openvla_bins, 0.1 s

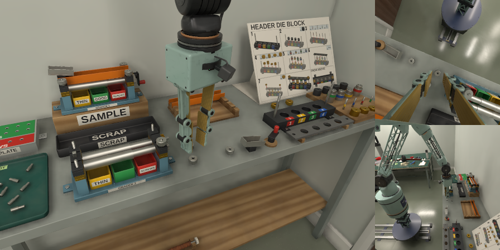R 17 36 652, -3 83 56, -77 34 -54, 37. Base. Camera 472, 3 -83 -56

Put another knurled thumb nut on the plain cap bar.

128 133 132 128 128 128 54 128 128 128
